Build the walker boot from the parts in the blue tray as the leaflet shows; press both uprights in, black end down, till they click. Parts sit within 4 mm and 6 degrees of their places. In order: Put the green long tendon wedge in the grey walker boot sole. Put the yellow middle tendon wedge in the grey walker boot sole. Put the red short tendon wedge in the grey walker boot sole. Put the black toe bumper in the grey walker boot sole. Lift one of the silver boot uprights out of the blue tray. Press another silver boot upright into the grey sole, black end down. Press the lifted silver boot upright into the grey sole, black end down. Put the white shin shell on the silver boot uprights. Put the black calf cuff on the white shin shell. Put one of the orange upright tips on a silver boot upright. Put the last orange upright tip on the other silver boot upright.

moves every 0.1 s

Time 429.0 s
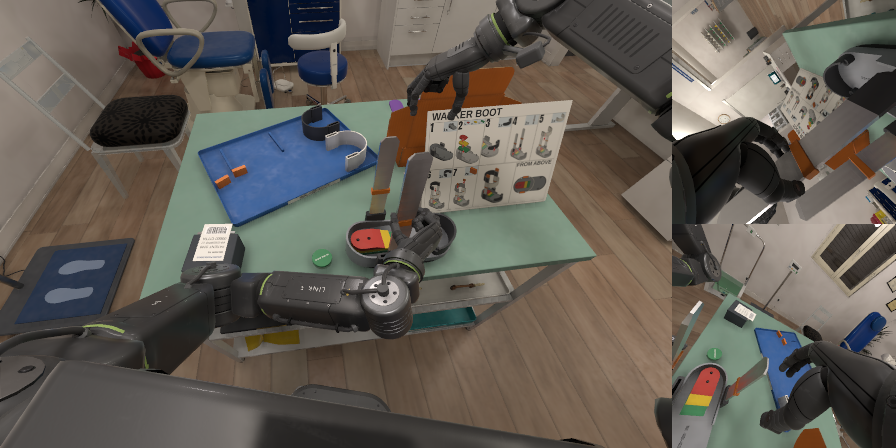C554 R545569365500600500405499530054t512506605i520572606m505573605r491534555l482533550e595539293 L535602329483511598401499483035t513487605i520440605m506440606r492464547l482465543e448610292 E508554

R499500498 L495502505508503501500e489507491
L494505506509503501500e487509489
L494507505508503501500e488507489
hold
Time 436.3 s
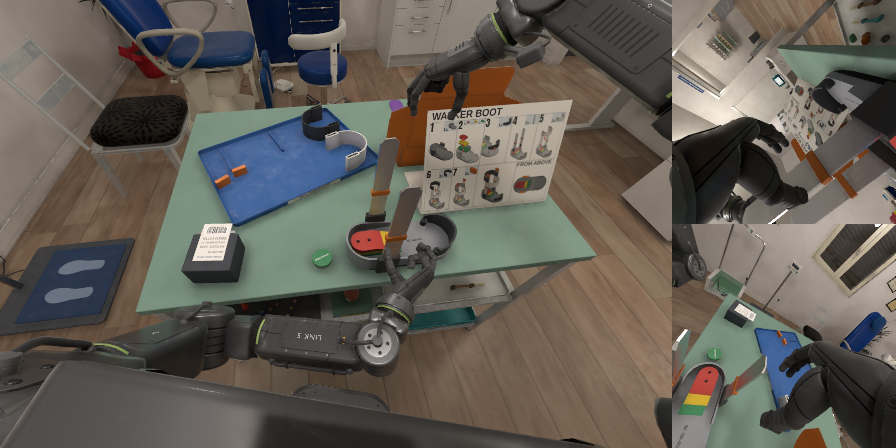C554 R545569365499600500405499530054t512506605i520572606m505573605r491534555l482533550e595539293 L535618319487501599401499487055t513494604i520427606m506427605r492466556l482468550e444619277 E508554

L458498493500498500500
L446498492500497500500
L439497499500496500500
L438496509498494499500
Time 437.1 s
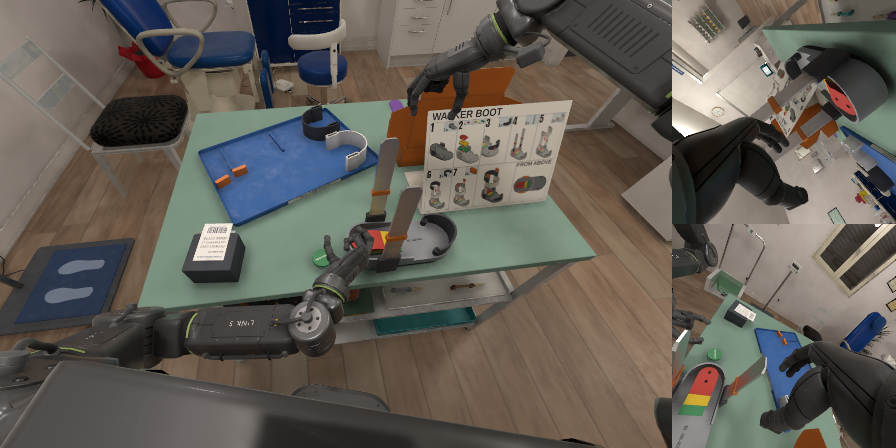C554 R545569365500600500405499530054t512506605i520572606m505573605r491534555l482533550e595539293 L503617329474512596403499474055t513494604i520427606m506427605r492466556l482468550e418613276 E508554

L462491572485485495500
L462489572484486494500
L459483570484485492500e493474530
L457477565483484491500e494472531
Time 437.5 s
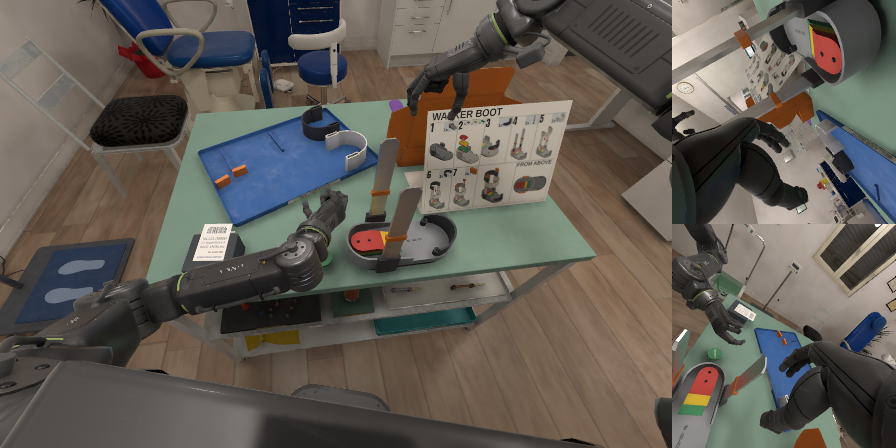C554 R545569365500600500405499530054t512506605i520572606m505573605r491534555l482533550e595539293 L490614352460529587409499459055t513494604i520427606m506427605r492466556l482468550e415606284 E508554

L460471551480480487500e501475530
L468468535477478485500e505471534
L479470519479480485500e495446543
L487475509483484487500e485412551
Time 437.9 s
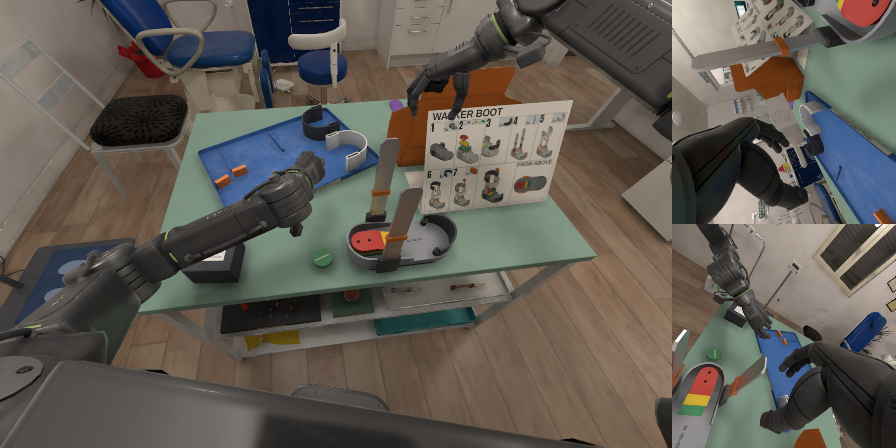C554 R545569365500600500405500530054t512506605i520572606m505573605r491534555l482533550e596539293 L479606365450554568420500440055t513494604i520427606m506427605r492466556l482468550e414595294 E508554

L485480505487485489500e482403544
L481483504488485490500e486418529
L479481503487483488500e489434516
L477472501484480483500e489439508
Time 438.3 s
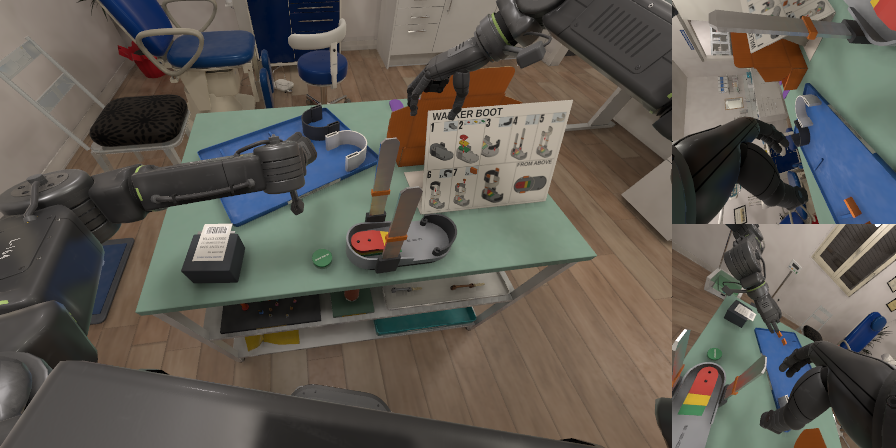C554 R545569365500600500405500530054t512506605i520572606m505573605r491534555l482533550e596539292 L474601366447568551430500428055t513494604i520427606m506427605r492466556l482468550e409569306 E508554

L474463500482476478500e486443501
L471457498482473473500e482450494
Re497502503 L470455497483472471500e480456488
L469455496485472469500e477458482
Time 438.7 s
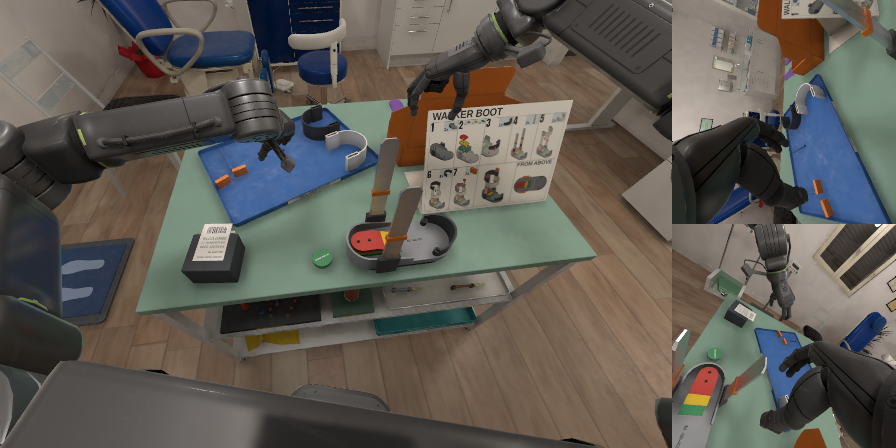C554 R545569365500600500405499530054t512506605i520572606m505573605r491534555l482533550e596539292 L466590366458588523453501412055t513494604i520427606m506427605r492466556l482468550e403552304 E508554

L469455495487472468500e476462478
L470459495490474470500e477466476
L474464495493477473500e480474477
L480472496495482479500e485480481
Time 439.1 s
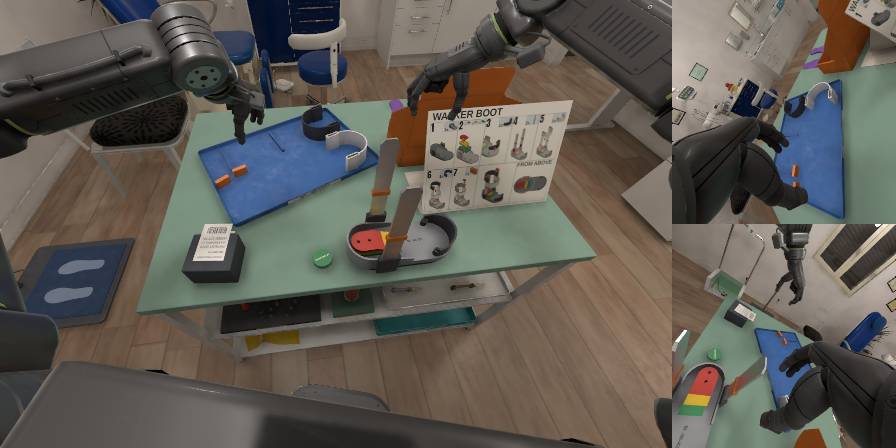C554 R545569365500600500405500530054t512506605i520572606m505573605r491534555l482533550e596539293 L457577364486599504480501402055t513494604i520427606m506427605r492466556l482468550e396540297 E508554

L486480497497487485500e490485486
hold
L497494498499496496500
hold
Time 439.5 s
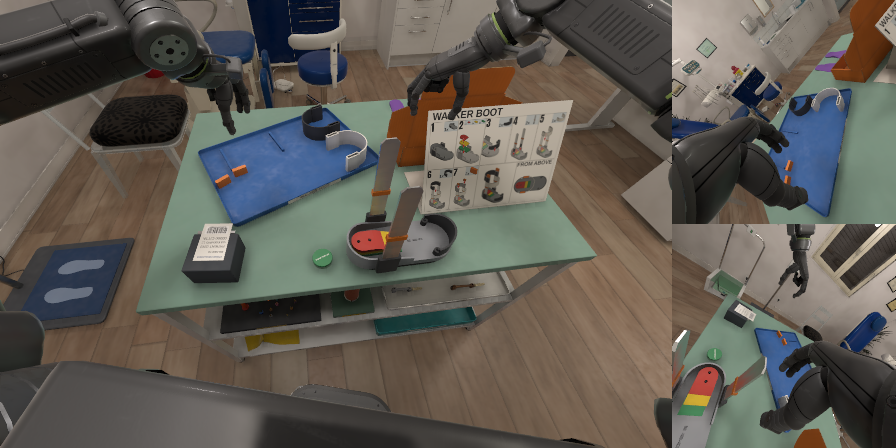C554 R545569365500600500405500530054t512506605i520572606m505573605r491534555l482533550e596539293 L454572364500600500492500400055t513494604i520427606m506427605r492466556l482468550e393537293 E508554

hold
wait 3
L501500498
L502500498
hold
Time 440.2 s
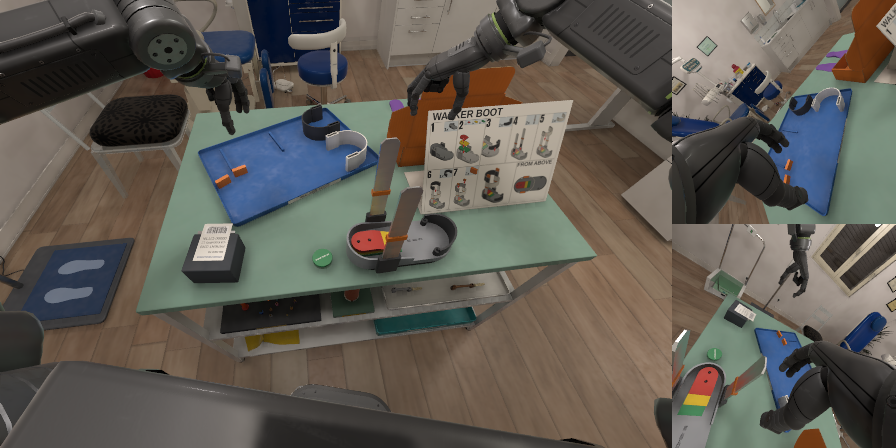C554 R545569365500600500405500530054t512506605i520572606m505573605r491534555l482533550e596539293 L454572363500600500492500400055t513494604i520427606m506427605r492466556l482468550e393536293 E508554

hold
hold
R505496491500501500500 L502493493t500499500m500501500e500495499
R511492483500502500500e515491488 L504487486t500493500i500505500m500507500e499488496
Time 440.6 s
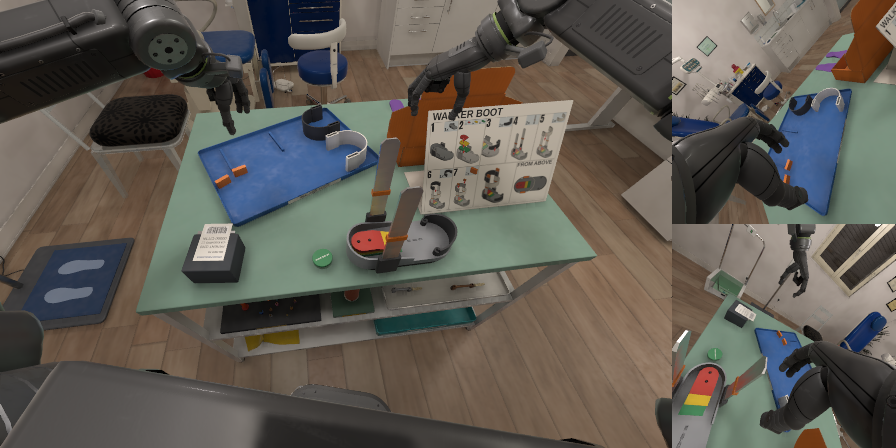C554 R546569364500600500405500530054t512506605i520572606m505573605r491534555l482533550e596539292 L455571362500600500492500400054t513494604i520427606m506428605r492466556l482468550e393536293 E508554

R520486472500503500500e526485477 L507479478t500488500i500511500m500512500e499480492
R527482464500504500500e532485470 L509475473t500488500i500511500m500512500e499475490
R530479459499504500500 L509475474t500491500i500508500m500505500e500475490
R529479460499504500500 L507480478t500497500i500506500m500505500e501478491
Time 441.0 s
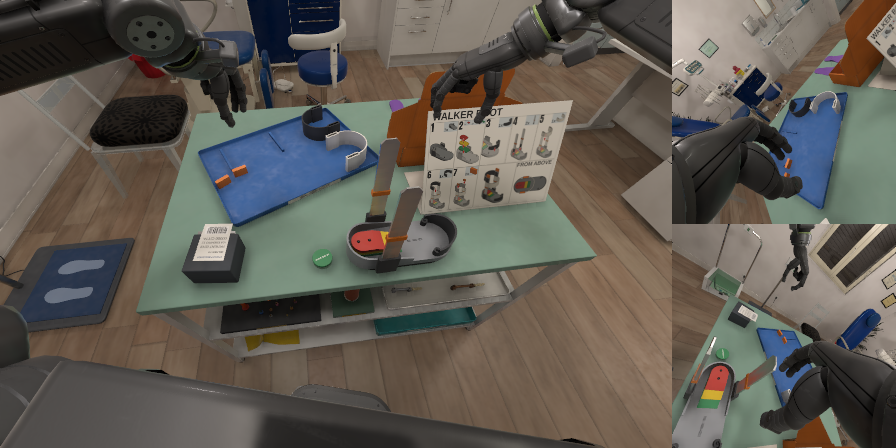C554 R553564354500600501406500534054t512506605i520572606m505573605r491534555l482533550e606535284 L457564355500600500492500400029t513481605i520439606m506439605r492466556l482468550e392530290 E508554

R524483467499503500500 L504487486t500497500e501486495
R518487475 Lt500494499i499505499m500505499r500500499e502492498
R511492484 Lt500499500i500501500m500501500r499500500
hold
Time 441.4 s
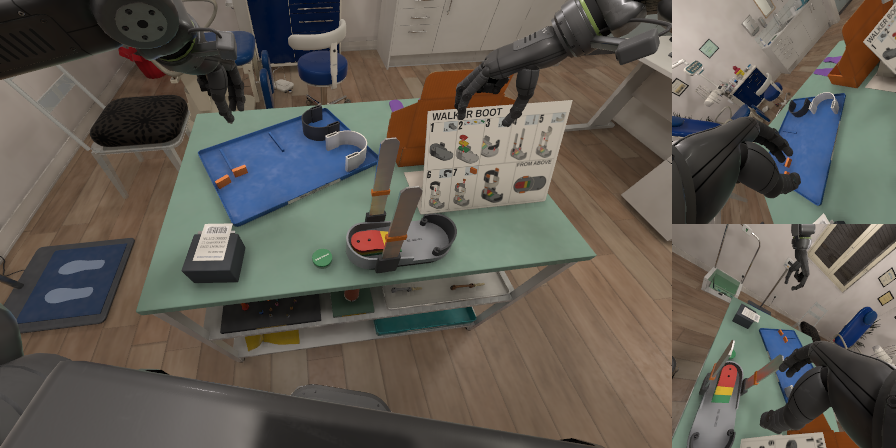C554 R559560346500600500407500536054t512506605i520572606m505573605r491534555l482533550e613534276 L457562353500600500492500400022t513478604i520443605m506443605r492466555l482468550e392526288 E508554

Lt500502500
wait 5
R501500499
hold
hold
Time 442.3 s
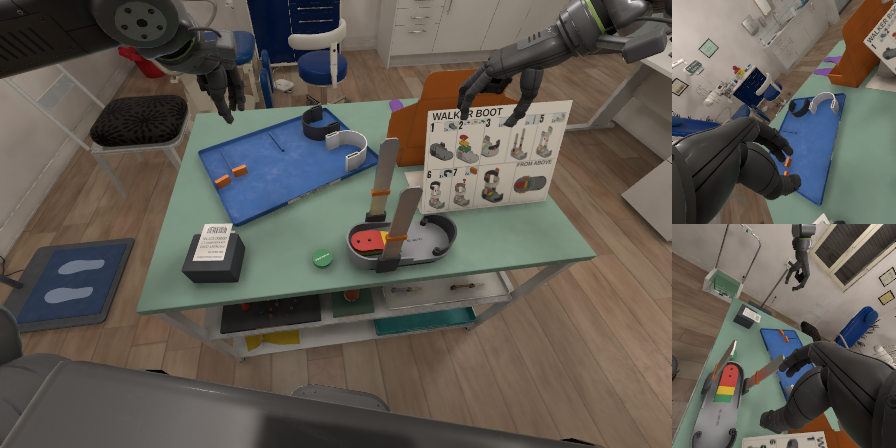C554 R560560346500600500407500536054t512506605i520572606m505573605r491534555l482533550e613534275 L458562353500600500492500400024t513479604i520443606m506443605r491466556l482468550e392526288 E508554

hold
hold
B500498501
B500495502
B500491504
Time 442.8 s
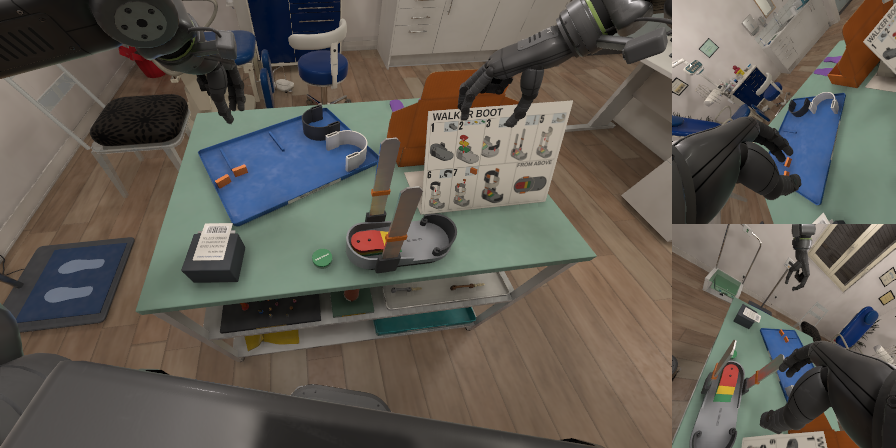C554 R560559346500600500407500536054t512506605i520572606m505573605r491534555l482533550e614534275 L458562353500600500492500400024t513479604i520443606m506443605r491466556l482468550e392526288 E508554

B500487505
B501482507
B501478508
B501475510
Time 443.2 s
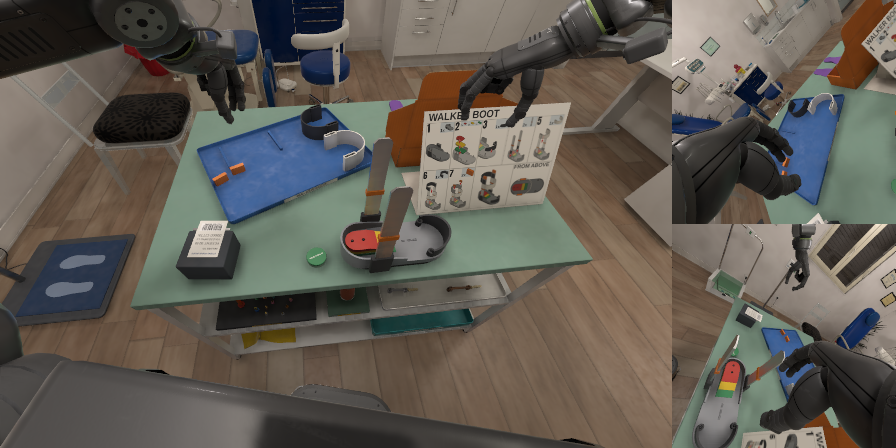C554 R560559346500600500407500536054t512506605i520572606m505573605r491534555l482533550e614534275 L458562353500600500492500400024t513479604i520443606m506443605r491466556l482468550e393526288 E508554

B501472511
B501468513
B501465514
B501462515
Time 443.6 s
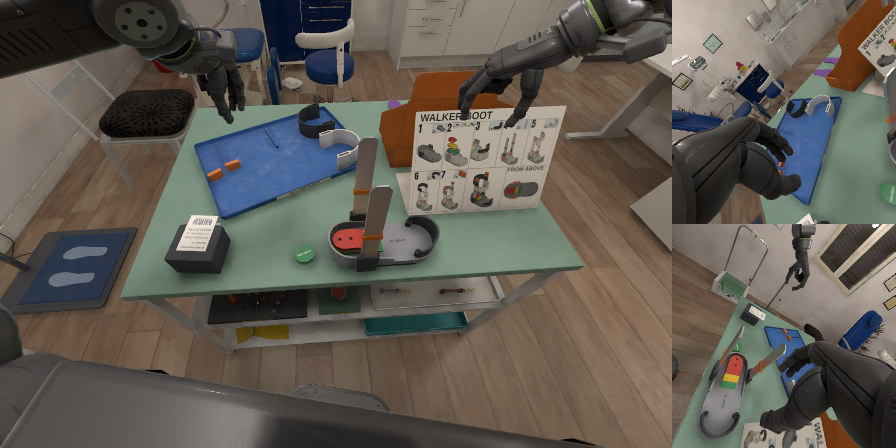C554 R560560346500600500407500536054t512506605i520572606m505573605r491534555l482533550e614534275 L458562353500600500492500400024t513479604i520443606m506443605r491466556l482468550e392526288 E508554

B501458517
B502455518
B502452519
B502449520
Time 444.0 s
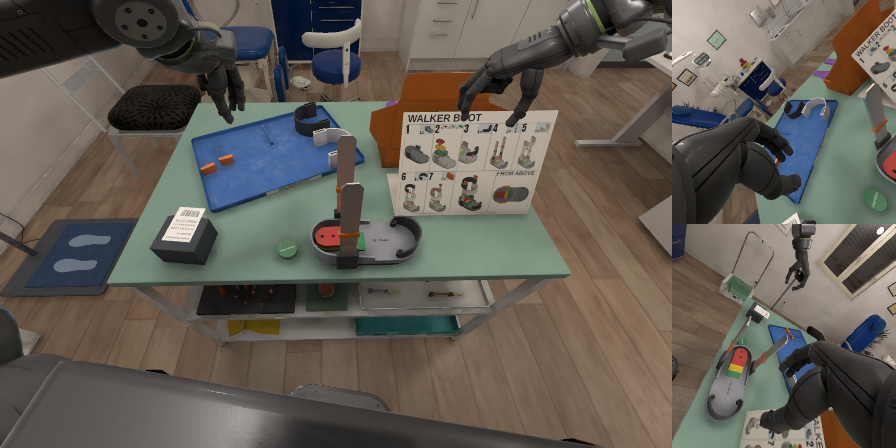C554 R560559346500600500407500536054t512506605i520572606m505573605r491534555l482533550e614534275 L458562353500600500492500400024t513479604i520443606m506443605r491466556l482468550e392526288 E508554

B502446522
B502444523
B503441524
B503439524
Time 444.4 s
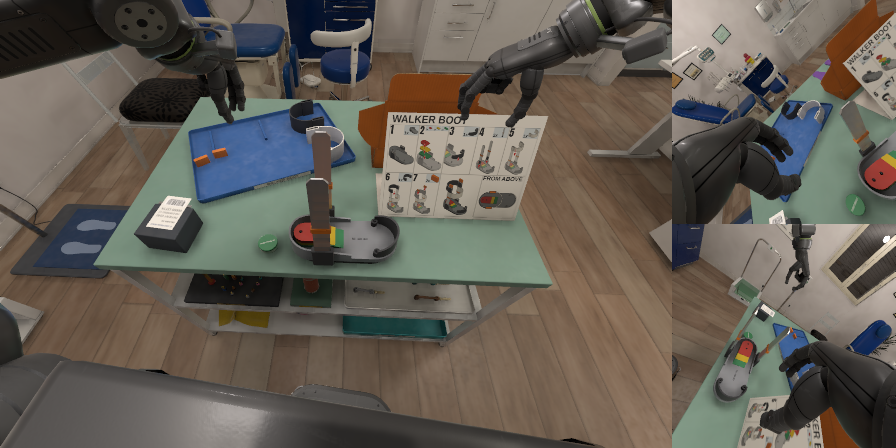C554 R560559346500600500407500536054t512506605i520572606m505573605r491534555l482533550e614534275 L458562353500600500492500400024t513479604i520443606m506443605r491466556l482468550e392526288 E508554

B503437525
B503436526
B503434526
B503432527
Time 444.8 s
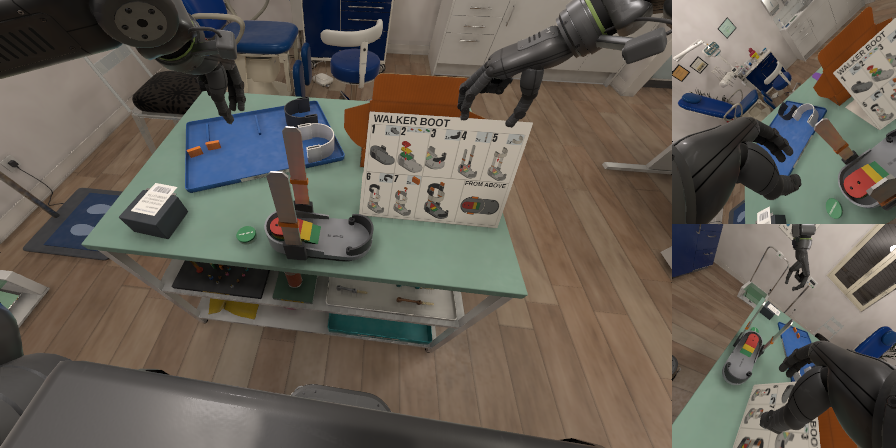C554 R560560346500600500407500536054t512506605i520572606m505573605r491534555l482533550e613534275 L458562353500600500492500400024t513479604i520443606m506443605r491466556l482468550e392526288 E508554

B503431528
B503430528
B503429528
B503429528
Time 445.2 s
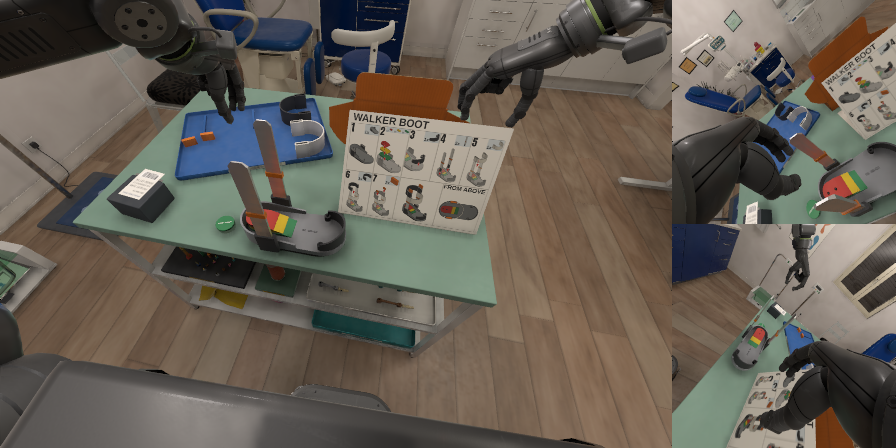C554 R560560346500600500407500536054t512506605i520572606m505573605r491534555l482533550e613534275 L458562353500600500492500400024t513479604i520443606m506443605r491466556l482468550e392526288 E508554

B503429529
B503428529
B504428529
B504428528
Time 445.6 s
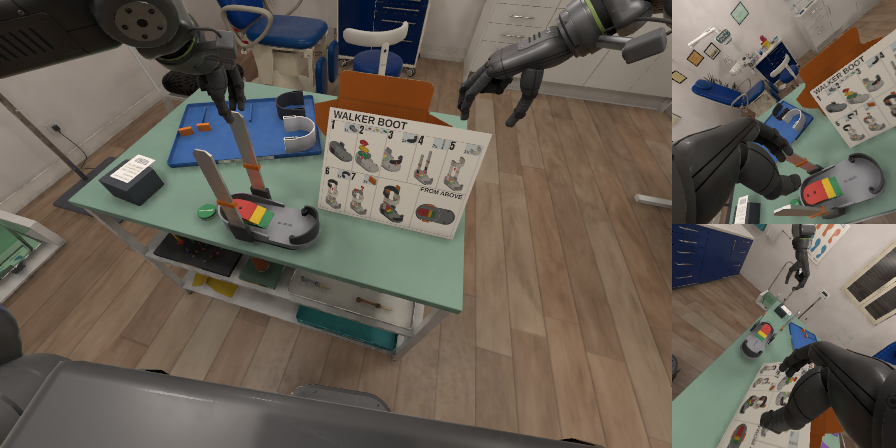C554 R560560346500600500407500536054t512506605i520572606m505573605r491534555l482533550e613534275 L458562353500600500492500400024t513479604i520443606m506443605r491466556l482468550e392526288 E508554

B503429528
B503430528
B503431528
B503431528
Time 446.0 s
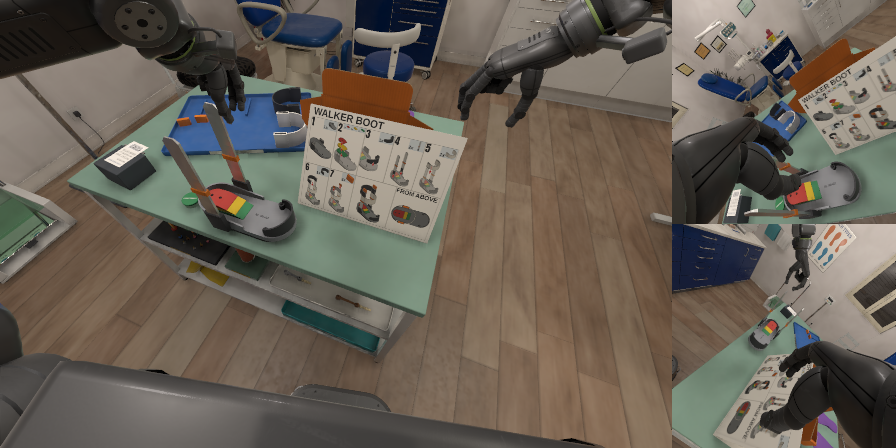C554 R560560346500600500407500536054t512506605i520572606m505573605r491534555l482533550e613534275 L457562353500600500492500400024t513479604i520443606m506443605r491466556l482468550e392526288 E508554

B503433527
B503434526
B503436525
B503438525
